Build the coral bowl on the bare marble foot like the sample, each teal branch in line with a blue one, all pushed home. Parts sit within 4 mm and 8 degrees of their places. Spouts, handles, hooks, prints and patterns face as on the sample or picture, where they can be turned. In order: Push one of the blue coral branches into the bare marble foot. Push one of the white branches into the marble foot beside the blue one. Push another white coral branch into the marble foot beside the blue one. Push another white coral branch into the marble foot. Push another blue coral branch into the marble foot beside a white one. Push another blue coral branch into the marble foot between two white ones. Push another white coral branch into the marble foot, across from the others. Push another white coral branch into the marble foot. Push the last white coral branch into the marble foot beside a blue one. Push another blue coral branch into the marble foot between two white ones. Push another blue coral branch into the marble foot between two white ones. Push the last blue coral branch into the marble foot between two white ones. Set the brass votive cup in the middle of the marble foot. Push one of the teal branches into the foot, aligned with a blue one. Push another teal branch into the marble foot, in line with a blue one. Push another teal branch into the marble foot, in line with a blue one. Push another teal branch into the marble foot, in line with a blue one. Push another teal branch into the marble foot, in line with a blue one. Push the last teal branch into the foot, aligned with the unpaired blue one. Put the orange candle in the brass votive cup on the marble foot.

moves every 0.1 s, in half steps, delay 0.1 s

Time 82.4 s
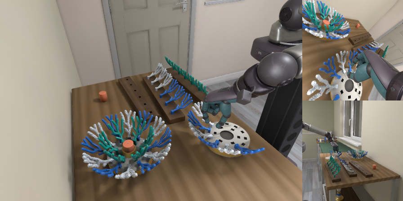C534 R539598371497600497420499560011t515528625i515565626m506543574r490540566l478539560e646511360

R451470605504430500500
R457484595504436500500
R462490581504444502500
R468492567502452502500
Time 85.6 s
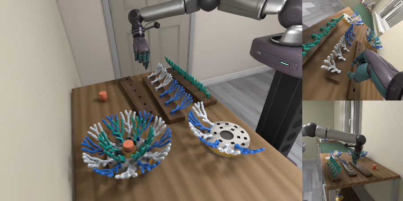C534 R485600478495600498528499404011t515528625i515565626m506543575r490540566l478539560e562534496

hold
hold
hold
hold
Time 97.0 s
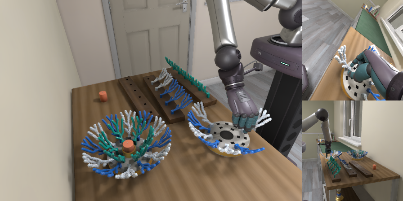C534 R569612373503600498524497403007t515531624i516562626m506543574r490541565l478539559e555500466

R448434561
R428430584500498502500i500502500
R415432600
R405438613500498502500
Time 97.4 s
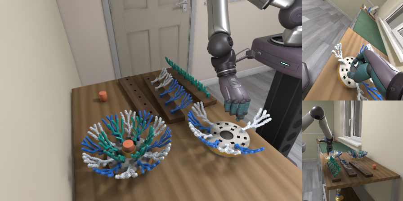C534 R560602383502600498524497403011t515529624i515565626m506543574r490540566l478539559e563500483

R399446619500498502500
R395458623500496504500
R393470625
R391482627500496504500e536540559
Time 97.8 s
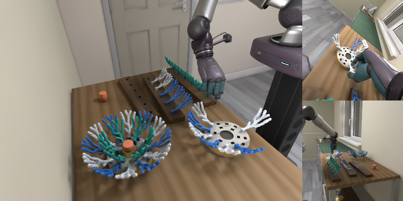C534 R544594401501600498526497403011t515529624i515565626m506543574r490540566l478539559e573505498

R392490629502496504500e525542547
R392496629502496504500
R392498629502496504500
R392500629502496504500
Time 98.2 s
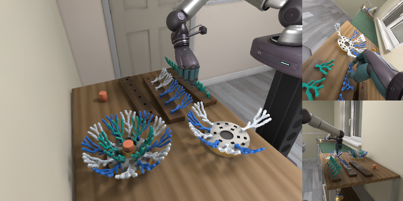C534 R526592421499600498528498404011t515529624i515565626m506543574r490540566l478539559e576511505

R392500629
R393504625500498504500
R397512621500498504500e472550493
R405526613502498504500e466556487
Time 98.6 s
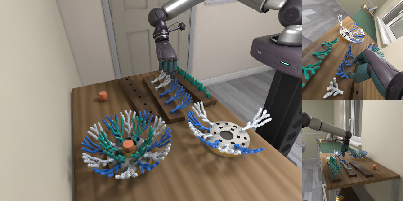C534 R509592441497600498529498404011t515529624i515565626m506543574r490540566l478539559e574518505

R413538602502498504500
R426550586
R440554570
R457548551502498502500
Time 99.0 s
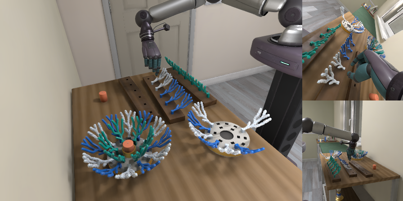C534 R495598457496600498530499405011t515529624i515565626m506543574r490540566l478539559e568527502

R473534535
R485520520
hold
hold
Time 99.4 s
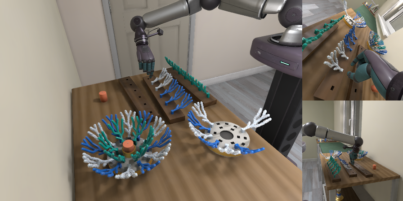C534 R490604463495600498531500405011t515529624i515565626m506543574r490540566l478539559e565531500

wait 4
R502498498
R502496496
hold
hold
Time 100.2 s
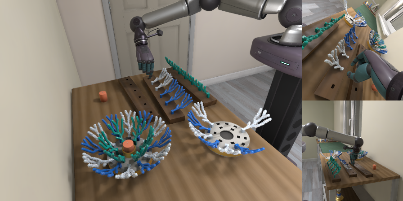C534 R490604463495600498531500405011t515529624i515565626m506543574r490540566l478539559e565531499

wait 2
R506504500
R510514502
R516528506
R520538507
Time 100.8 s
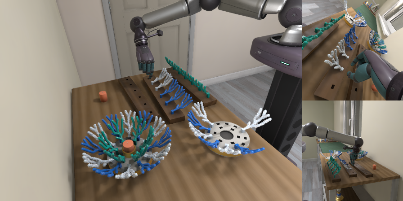C534 R490605463495600498531500405011t515529624i515565626m506543574r490540566l478539559e565532500

R518544507
R516546506t500505500i500494500
R510538502
R506528500t500505500i501494500
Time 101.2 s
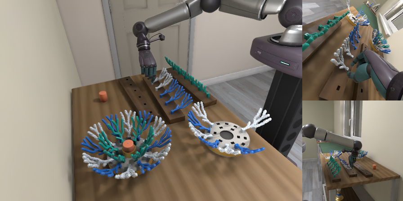C534 R493612464495600498531500405008t515530624i515563626m506543574r490540566l478539559e566535501

Rt500504500i501493500
Rt500504500i501494500
Rt500502500i500498499
Rt501505498i501494497m500500499
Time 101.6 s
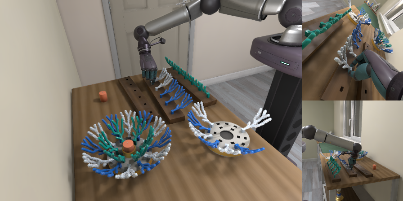C534 R493615464495600498531500405001t515534625i516557627m506543574r490540566l478539559e566536501

Rt501510496i502489495m500500497r500500497l501501498
Rt501514495i502485495
Ri502486495m500500497r500500497l501501497
R504492500m500500497r500500497
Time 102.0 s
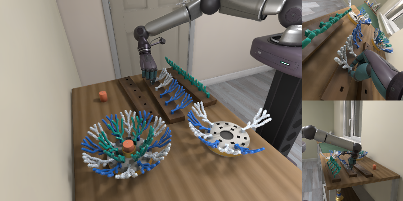C534 R493615464495600498531500405000t515535624i516556625m506543572r490540563l479540557e566536501

R502484500m500500497l500500498
R502470500m500500497r500500497l500500498e506488504
R504454498e508480506
R510440490500498500500m500500497r500501497l500501498e512470508
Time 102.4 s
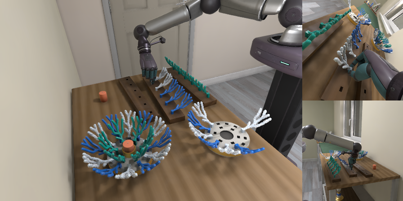C534 R493613464495600498531500405000t515535624i516556625m507544568r490540560l479540555e567534502

R519430479500496500500e514460510
R537422457500490500500m500500497r500501498l500501498
R556418434500484498500
R576416412500476496500m500501498r500501498l500501498
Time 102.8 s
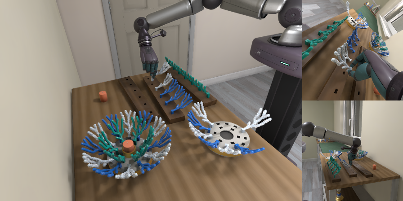C534 R496602460495600498534500406000t515535624i516556625m507544565r490541558l478541553e570527504

R589418393502472496500
R601428381502464494500e510442492
R607442373502460494500t502513496m500501499r499502499
R610458369502452492500
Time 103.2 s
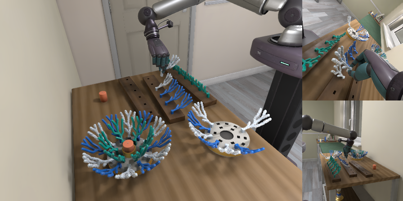C534 R510590444497600499548500412000t515535624i516556625m507545564r490542556l478542551e572516503

R612474367502446492500
R614486365504440492500e456484445
R614498365504438492500e446492433
R610510369504440492500e440504428
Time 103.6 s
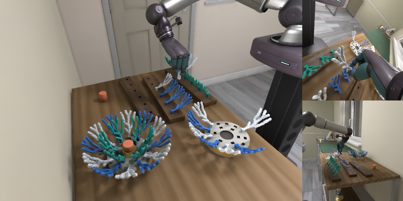C534 R527586423502600500571499430001t515535624i516556625m507546563r490543556l478542551e566513495

R607524377504448494500e438510420
R599540385504458496500e442520424
R591556395502468496500
R585566402502476498500
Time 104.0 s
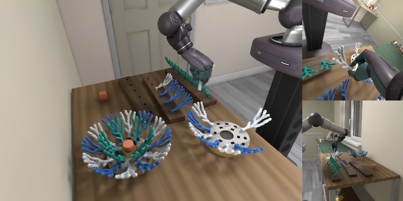C534 R543590404504600504588498452001t515535624i516556625m507546563r490543556l478542551e557515483

R579572408500482498500
R574572416500486498500
R566564426500488498500
R552550443500490500500
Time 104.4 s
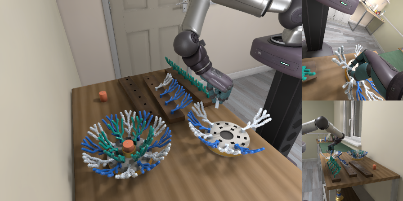C534 R555601390505600505592497462001t515535624i516556625m507546563r490543556l478542551e550520471

R537536459
R521520477500496500500
R512510490
hold
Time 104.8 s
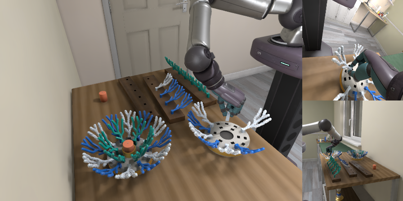C534 R561607383505600505594497465001t515535624i516556625m507546563r490543556l478542551e547523466

hold
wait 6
R500502504
R498506506502500502500
R498512506
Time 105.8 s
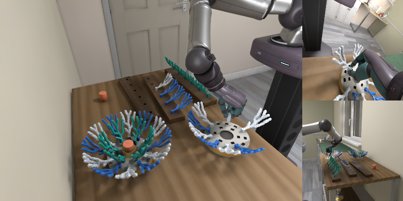C534 R561608383505600505594497465001t515535624i516556625m507546563r490543556l478542551e547523466

R498514504502502502500
R500516502e498512502
R502514502e498512502
R502512502e498512502
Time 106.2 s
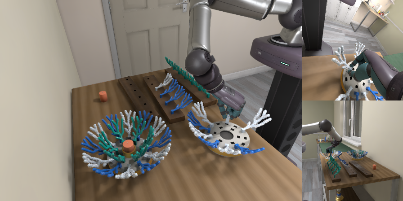C534 R560610384504600506593498465001t515535624i516556625m507546563r490543556l478542551e547524466

R502510500
Rt503514495
hold
hold
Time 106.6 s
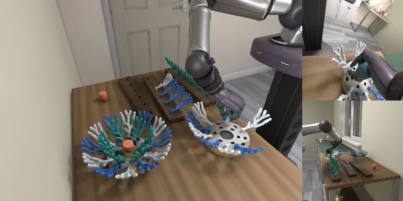C534 R560611384505600506593498464001t515535624i516556625m507546563r490543556l478542551e547525466

hold
R500506502t503520493i504480492m500499500
R500512502t503524490i504477489
R500520502i505476489
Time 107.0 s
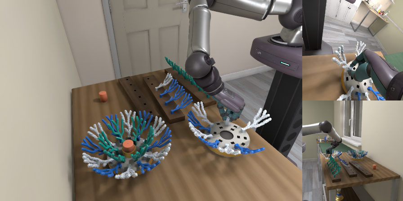C534 R560612384505600506593498464000t515536624i516556625m507545563r490543556l478542551e547525466

R500528502
R500536502
R500540502
R502540504
